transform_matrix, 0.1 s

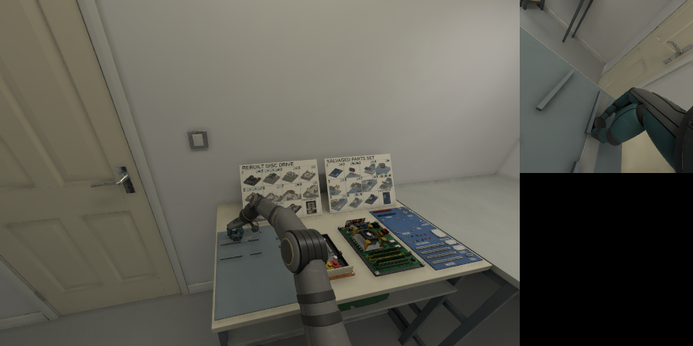R 594 147 19, 0 0 -100, 25 97 0, 8, tips 12 21 104, 13 52 105, 5 32 57. Base. Camera 30 142 629, 87 -16 -46, -18 -98 0
matrix: -0.969 0.248 -0.001 0.594 0.248 0.969 -0.003 0.147 0.000 -0.003 -1.000 0.019; gripper: 0.008; thumb: 0.012 0.021 0.104; index: 0.013 0.052 0.105; middle: 0.005 0.032 0.057
base: 0.000 0.000 0.000

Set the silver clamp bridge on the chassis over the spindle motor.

matrix: -0.968 0.250 0.000 0.594 0.250 0.968 -0.004 0.145 -0.001 -0.004 -1.000 0.030; gripper: 0.000; thumb: 0.014 0.037 0.100; index: 0.015 0.038 0.101
